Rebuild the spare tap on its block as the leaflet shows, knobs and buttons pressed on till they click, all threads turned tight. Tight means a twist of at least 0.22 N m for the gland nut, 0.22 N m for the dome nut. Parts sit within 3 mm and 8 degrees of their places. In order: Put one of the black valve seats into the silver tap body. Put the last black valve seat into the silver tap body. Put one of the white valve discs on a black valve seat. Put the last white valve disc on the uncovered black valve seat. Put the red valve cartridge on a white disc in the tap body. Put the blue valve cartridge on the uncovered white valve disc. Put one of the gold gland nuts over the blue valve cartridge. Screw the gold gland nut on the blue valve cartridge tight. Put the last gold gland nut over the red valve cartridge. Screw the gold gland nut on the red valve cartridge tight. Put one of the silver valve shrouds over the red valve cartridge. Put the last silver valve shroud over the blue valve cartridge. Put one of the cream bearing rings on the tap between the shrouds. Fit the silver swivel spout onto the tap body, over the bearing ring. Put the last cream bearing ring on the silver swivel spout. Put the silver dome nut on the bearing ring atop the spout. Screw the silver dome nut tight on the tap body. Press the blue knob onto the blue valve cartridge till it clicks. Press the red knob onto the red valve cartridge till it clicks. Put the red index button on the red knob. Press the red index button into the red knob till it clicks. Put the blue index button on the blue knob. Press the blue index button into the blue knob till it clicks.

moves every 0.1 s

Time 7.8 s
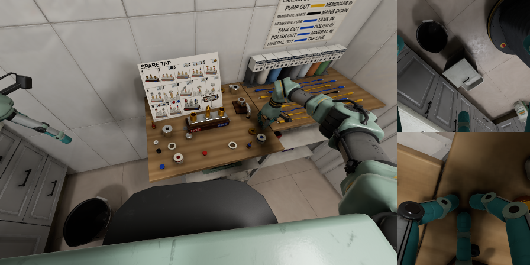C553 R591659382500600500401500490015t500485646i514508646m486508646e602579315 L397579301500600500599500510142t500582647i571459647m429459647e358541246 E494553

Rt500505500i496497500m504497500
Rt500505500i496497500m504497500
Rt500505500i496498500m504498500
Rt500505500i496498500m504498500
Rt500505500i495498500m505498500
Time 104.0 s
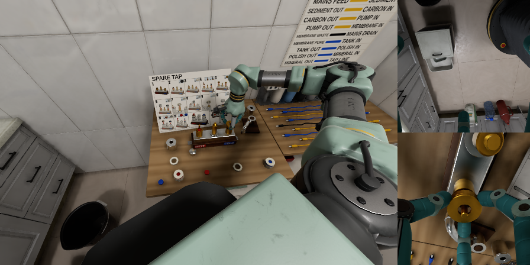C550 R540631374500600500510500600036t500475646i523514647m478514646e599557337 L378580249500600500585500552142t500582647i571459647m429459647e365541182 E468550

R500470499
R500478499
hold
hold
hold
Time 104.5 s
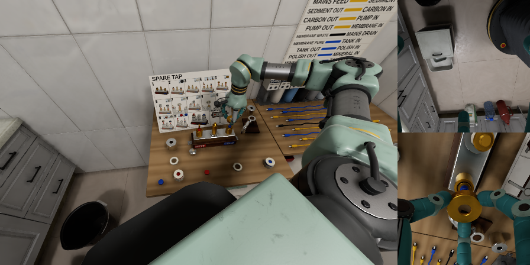C550 R540624374500600500510500600036t500475646i523514647m478514646e599554337 L378580249500600500585500552142t500582647i571459647m429459647e365541183 E468550

hold
R501501499
R501504499
R501509499
R500513499
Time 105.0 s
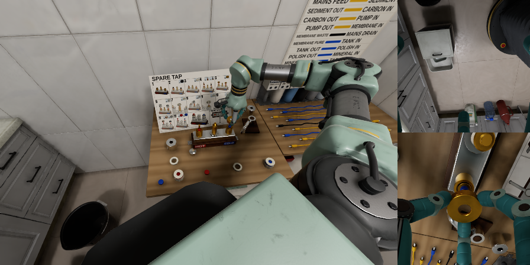C550 R540626374500600500510500600036t500475646i523514647m478514646e599555337 L378580249500600500585500552142t500582647i571459647m429459647e365541183 E468550

R500516499
R500517498
R500517499
R501517498
R501513499t500514494i482489491m514492494
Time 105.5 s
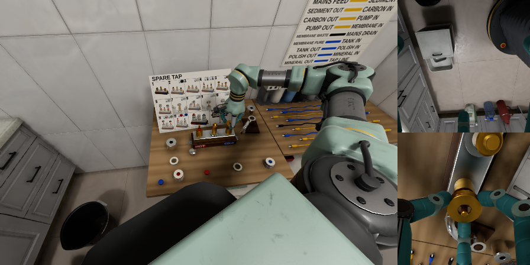C550 R540633374500600500510500600036t500475646i523514647m478514646e598557337 L378580249500600500585500552142t500582647i571459647m429459647e365541182 E468550

R501510499
R500507500
R500506499
R500506499
R501506499
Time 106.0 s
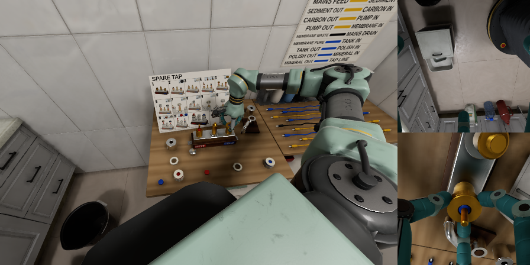C550 R540636374500600500510500599036t500475646i522514646m477513646e598558338 L378580249500600500585500552142t500582647i571459647m429459647e365541182 E468550

R501504499
hold
hold
hold
R500500500500523500500
R500500500500546500500i483489492m515494495
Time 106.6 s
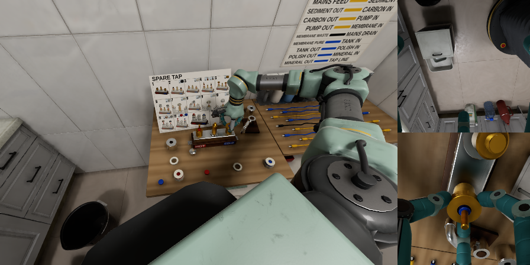C550 R540637374500600500518500598036t500475646i522514646m477513646e598559338 L378580249500600500585500552142t500582647i571459647m429459647e365541183 E468550

R500500500500567500500
R500500500500576500500
R500500500500579500500
R501500500500580500500
R501500500500580500500e498504501
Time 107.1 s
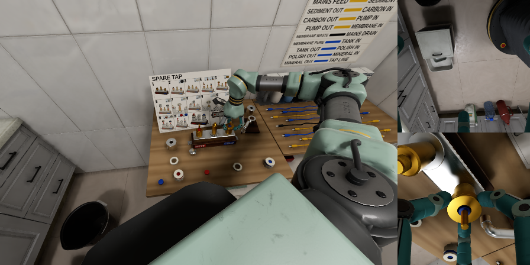C550 R540637374500600500592500539036t500475646i522514646m477514646e598561337 L378580249500600500585500552142t500582647i571459647m429459647e365541183 E468550

R501500500500580500500
R501500500500580500500
R501500500500580500500
R501500500500580500500
R502499500500580500500
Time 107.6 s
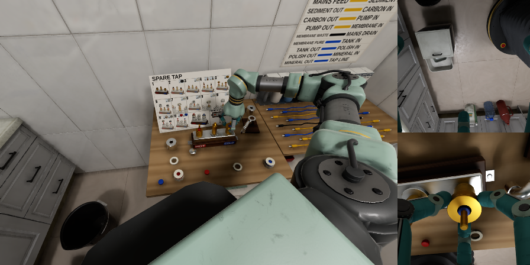C550 R540637374500600500580500440036t500475646i522514646m477514646e598563337 L378579249500600500585500552142t500582647i571459647m429459647e365541183 E468550

R502499500500579500500m515492494
R502499500500579500500
R501499499500580500500
R501499499500580500500
R501499499500580499500
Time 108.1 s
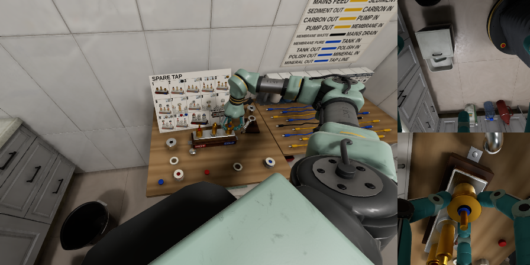C550 R540637374499600500489500401036t500475646i522514646m477514646e599566336 L378579249500600500585500552142t500582647i571459647m429459647e365541183 E468550

R501499499500579499500
R501499499500579499500
R501499499500580500500e498506500
R501499499500580500500
R501499498500580500500
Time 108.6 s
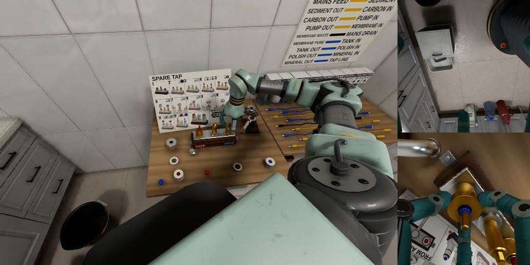C550 R540637374499600500408499460036t500475646i522514646m478514646e599569335 L378580249500600500585500552142t500582647i571459647m429459647e365541183 E468550

R501499498500580500500
R500499498500576499500
R500499499500556500500
R500499499500534500500
hold
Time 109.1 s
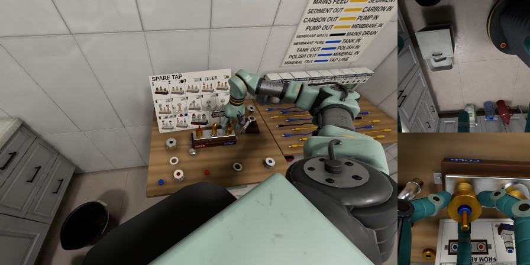C550 R540637374499600500407499537036t500475646i522514646m478514646e599571335 L378580249500600500585500552142t500582647i571459647m429459647e365541183 E468550

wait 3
Rt499510496i487492494m511494495
Rt500504499i495497499m504498499
Rt500499500i501500500m499500500
Rt500498500i502501500m498501500
Rt500497500i502502500m497502500
Rt500497500i503502500m497502500
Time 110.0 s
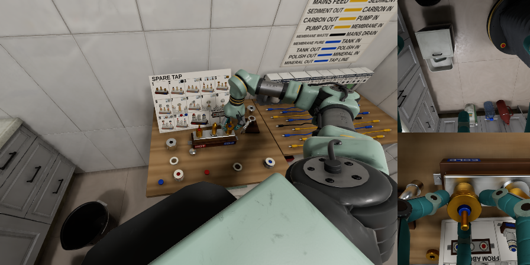C550 R540637374499600500408499539042t500472647i525516647m475515647e599571335 L378580249500600500585500552142t500582647i571459647m429459647e365541183 E468550

Rt500497500
Rm498501500
Ri501500500
Rt500499500m499500500
R501499499500496500500
R501499499500477500500
R501499499500454500500
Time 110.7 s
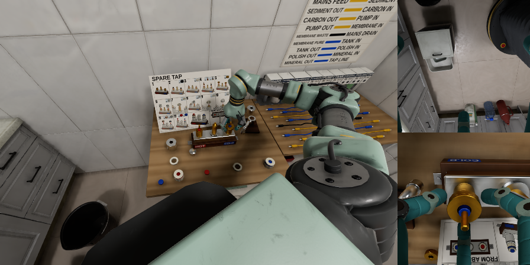C550 R540637374499600500406500535047t500468647i527517647m473516647e599571335 L378580249500600500585500552142t500582647i571459647m429459647e365541183 E468550

R500499499500435500500
R500499499500425500500
R500499499501422500500
R500499499501421500500
R500499499501421500500
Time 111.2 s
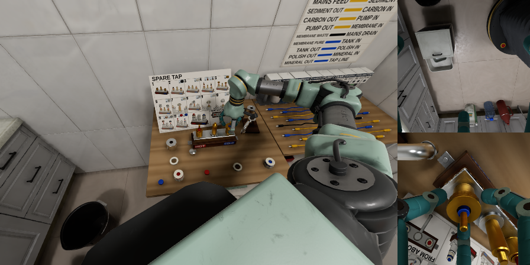C550 R540637374500600500416500446047t500468647i527516647m473516647e599569335 L378580249500600500585500552142t500582647i571459647m429459647e365541183 E468550

R500499499500421500500
R501499499500421500500
R501499500500420500500
R501499500500420500500e497490504
R500499499500420500500
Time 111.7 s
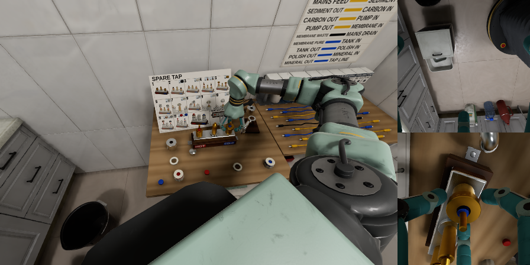C550 R540638374500600500504500400047t500468647i527516647m473516647e599566336 L378580249500600500585500552142t500582647i571459647m429459647e365541183 E468550

R500498499500421500500
R500498499500421500500
R501498499500421500500
R501499499500420501500
R501499499500420501500
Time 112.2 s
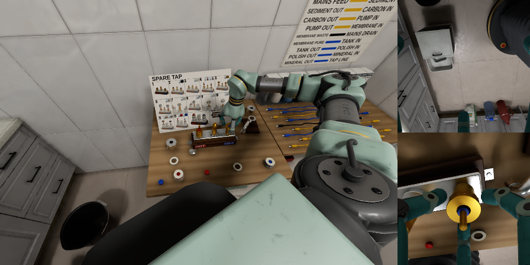C550 R540637374500600500588500453047t500468647i527516647m473516647e598563337 L378580249500600500585500552142t500582647i571459647m429459647e365541183 E468550

R500499499500420501500
R500499499500421500500
R500499500500421500500
R500499500500421500500
R500499500500420500500
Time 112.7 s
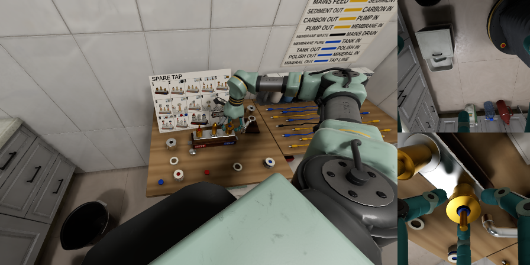C550 R540638374500600500585500553047t500468647i527516647m473516647e598561337 L378580249500600500585500552142t500582647i571459647m429459647e365541183 E468550

R500499499500420501500
R500499499500424501500
R500498499500444501500
R501499499500467500500
hold
